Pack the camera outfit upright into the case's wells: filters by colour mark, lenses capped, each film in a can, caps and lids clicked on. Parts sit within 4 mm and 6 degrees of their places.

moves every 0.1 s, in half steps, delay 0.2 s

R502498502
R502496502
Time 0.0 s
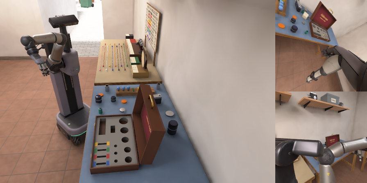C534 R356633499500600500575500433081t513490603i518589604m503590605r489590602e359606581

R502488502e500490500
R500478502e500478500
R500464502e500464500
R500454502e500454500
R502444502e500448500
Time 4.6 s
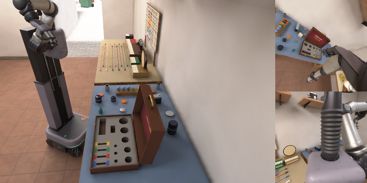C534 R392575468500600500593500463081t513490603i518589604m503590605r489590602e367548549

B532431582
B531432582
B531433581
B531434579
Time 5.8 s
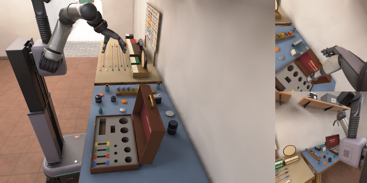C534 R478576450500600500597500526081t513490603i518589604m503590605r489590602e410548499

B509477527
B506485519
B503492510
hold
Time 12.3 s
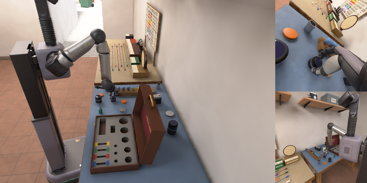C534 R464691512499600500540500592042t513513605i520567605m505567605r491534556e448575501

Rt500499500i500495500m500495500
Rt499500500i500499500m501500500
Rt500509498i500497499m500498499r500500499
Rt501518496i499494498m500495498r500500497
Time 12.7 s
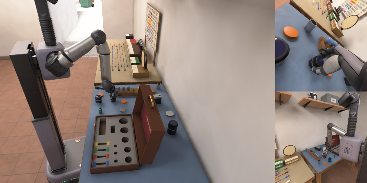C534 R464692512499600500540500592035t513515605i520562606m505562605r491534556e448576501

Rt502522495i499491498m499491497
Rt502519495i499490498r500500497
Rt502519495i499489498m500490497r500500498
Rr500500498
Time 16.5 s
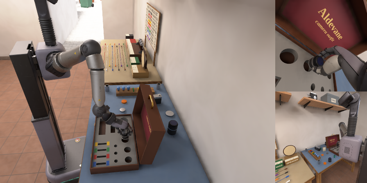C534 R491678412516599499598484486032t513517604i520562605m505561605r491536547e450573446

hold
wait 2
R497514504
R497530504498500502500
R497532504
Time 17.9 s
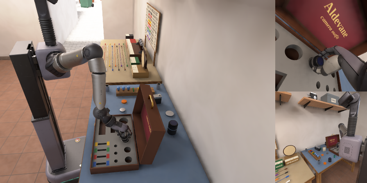C534 R491684412512599498598488486032t513518604i520562605m505562605r491536547e452577445

R506518499502500512500
R502510500
hold
hold
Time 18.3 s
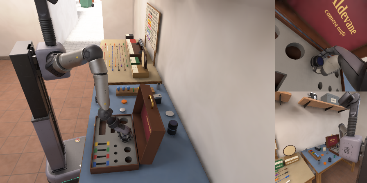C534 R492687412500600500599500486032t513517604i520562605m505561605r491536547e452578444

hold
R500498502
Rt501510498i499494499m500495499
Rt500501500i500500501m500499500
Rt500499500i500502500m500502500
Rt500498500i500503500m500503500
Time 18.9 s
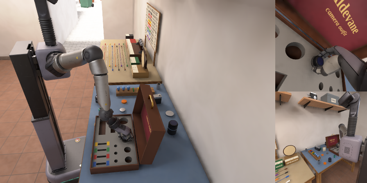C534 R492688412500600500599500486033t513517604i520562605m505562605r491536547e452579444

Rt500497500i500504500m500504500
Rt500494500i500506500m500505500r500499502
Ri500506500r500499504
Ri499505499r500499505
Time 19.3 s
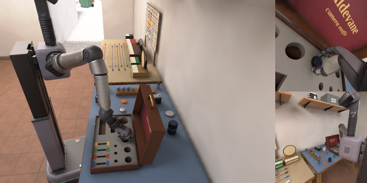C534 R492688412500600500599500486039t513514604i520566606m505566605r491536547e452579444

Ri499501500m500501500r500499505
Ri500499500r500499504
R498492502t499500500
R498484502
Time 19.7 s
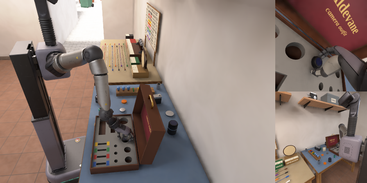C534 R492688412500600500599500486048t513509604i520571605m505569605r492534553e452579444

R498472502r500500501
R500464502
R499448510500496498500m500501500
R497428522503488496500
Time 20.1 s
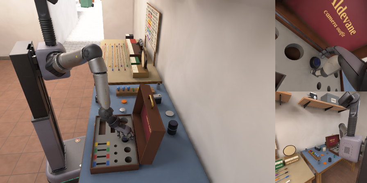C534 R492685412500600500599500486047t512509604i520570605m505569605r492534555e452577444

R494422544503476492500
R489438565508466489500
R485464585508460487500
R485486601512458485500
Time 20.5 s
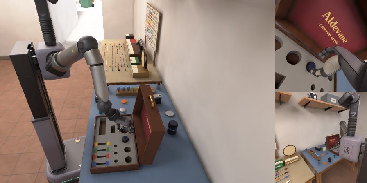C534 R492674416503600501600497494048t512509604i520570605m505569605r492534555e447568446

R481502612512458485500
R478512622512458485500
R473520628512464485500
R471524631512470487500
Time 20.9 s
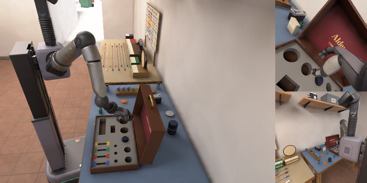C534 R489672434510599509598489519048t512509604i520570605m505570605r492534555e444564448

R467528631509478489500
R465530630507484491500
R461530630505490491500
R459530630505494493500
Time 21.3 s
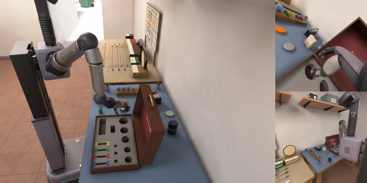C534 R484676457515597517592480534048t512509604i520570605m505570605r492534555e446566450

R455528629503498492500
R453528627503502494500
R451526627501504494500
R449522626499506496500
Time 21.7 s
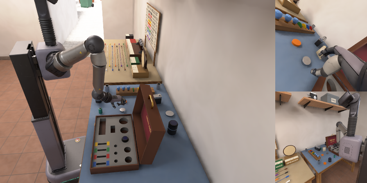C534 R477681479519596520589474537048t512509604i520570605m505570605r492534555e452571457

R445518628496506497500
R443512628494508501500
R439506625494508503500
R435498625491506507500
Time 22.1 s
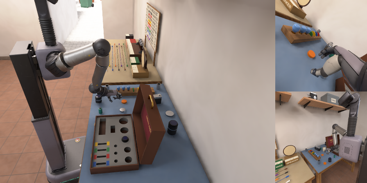C534 R469685501522596518590473534048t512509604i520570605m505570605r492534555e458579470

R433486622491504509500
R432474618488502513500
R433462614487498519500
R435452610485496522500
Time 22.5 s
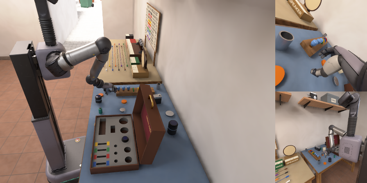C534 R458685522519597512592478532048t512509604i520570605m505570605r492534555e457582487

R452454601485494524500
R481468586485494522500
R504484561489494519500
R510492534
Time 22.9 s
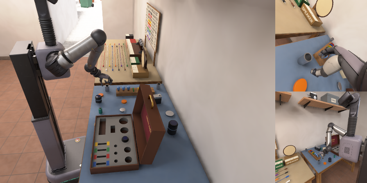C534 R447678540507600503593493535048t512509604i520570605m505570605r492534555e449574497

hold
hold
hold
hold
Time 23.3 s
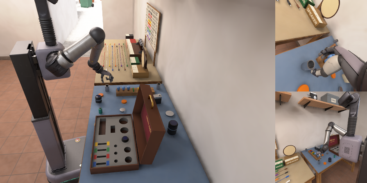C534 R448676546500600500593500537048t512509604i520570605m505570605r492534555e447572498

hold
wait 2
R498522500t500504500i500498500m500499500e511522506
R498542500500502500500t501508500i499496500m500496500r500500498
R498558498t500503500i500498500m500498500r500501500
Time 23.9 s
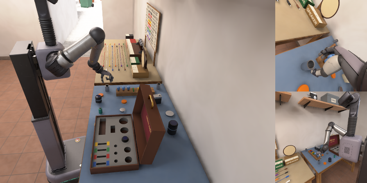C534 R448676546500600500593500537047t512509604i520570605m505570605r492534555e447572498

R498558500t500502500i500496500m500497500r500500501
R498546500t500504500i500489500m500489500r500500501
R498530500t500508500m500489500
R500514500t500504500i500499500m500499500
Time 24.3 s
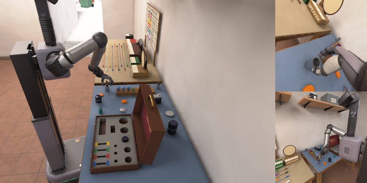C534 R448686546500600500593500537038t513514604i520565605m505566605r492534556e450579501

R498506500t500509499i500499499m500500499r500500498
Rt501514497i499495498m500497498
Ri499493498m500495498r500500497
Rt502513497i499491498m500493498
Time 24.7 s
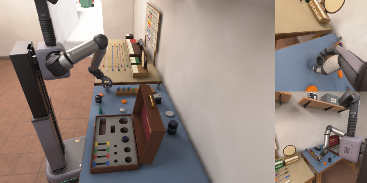C534 R448688546500600500593500537029t512519605i520561605m505560605r492534555e450583503

Rr500500498
Rr500500498
Rm500495499r500500498
hold
Rr500500498
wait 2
Rr500501498e514514486
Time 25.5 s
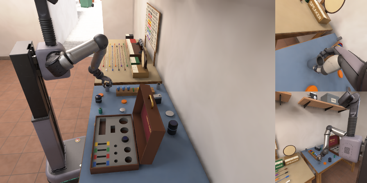C534 R448689546500600500593500537027t513520604i520560605m505559605r492534549e450583503

Re538538459
Re553564438
R500500500e554578430
Rr500501499e548586426
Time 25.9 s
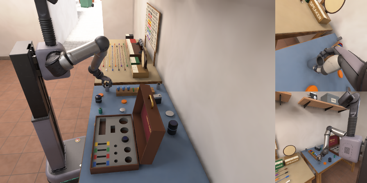C534 R448688546500600500593500537027t513520604i520560605m505559605r492535547e453585501

Re538596428
Re529596429
Re519596434
Re508576453
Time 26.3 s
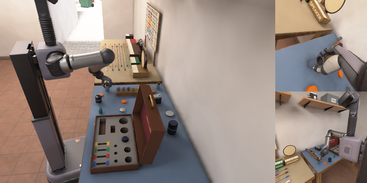C534 R448688546500600500593500537027t513520604i520560605m505559605r492536547e461599488

R500500500
hold
hold
hold
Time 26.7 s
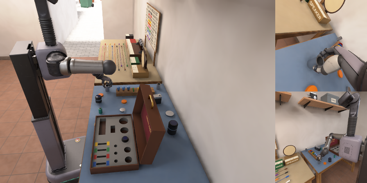C534 R448688546500600500593500537027t513520604i520560605m505559605r492536546e463613479

hold
R498492500
R498484500
R498472502
R503464496
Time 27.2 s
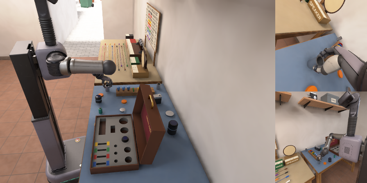C534 R448688546500600500593500537027t513520604i520560605m505559605r492536546e463613479

R518458472498504502500
R536456442495508505500e504466424
R555456417493512507500e500460395
R565458404491514509500e492464380
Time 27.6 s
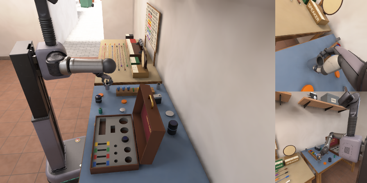C534 R449683545500600500593500536027t513520604i520560605m505559605r492536546e464609477

R570462398491518511500
R570466396491520511500
R570468394491520511500
R567468392492520511500
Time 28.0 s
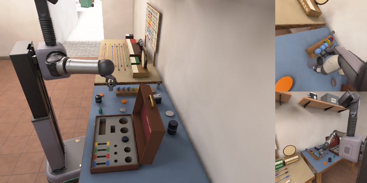C534 R459676529494600496596507529027t513520604i520560605m505559605r492536546e463602458

R561468389492522511500e448494390
R555470386494526511500
R548472383495528509500
R540474380497528510500
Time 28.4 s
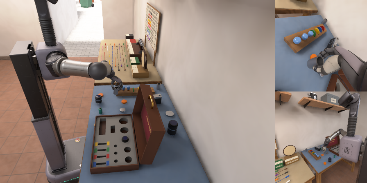C534 R471670510487599492598514516027t513520604i520560605m505559605r492536546e456599437

R530478377499530508500
R523482372499532506500
R517486371499532504500
R511490368501534504500
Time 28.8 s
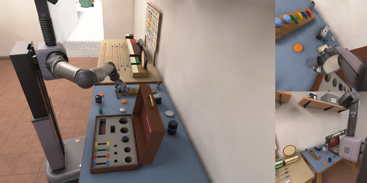C534 R479666489479598494598520499027t513520604i520560605m505559605r492536546e444601421

R509492370502536502500
R509496370502536500500
R511500370500536498500
R515504369500536498500
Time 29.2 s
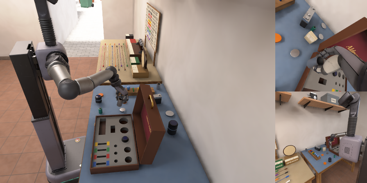C534 R482664466476597500595523480027t513520604i520560605m505559605r492536546e428608408

R517506369501538496500e434528481
R521510370501538496500
R523512372501536496500
R525512372499536496500
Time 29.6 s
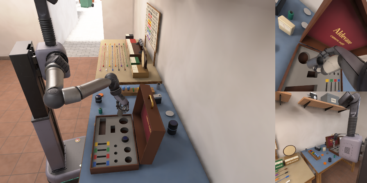C534 R484665443478597506589523460027t513520604i520560605m505559605r492536546e414616403

R527516374499536496500
R529518375499538494500
R530524377499538494500
R532526381497536494500
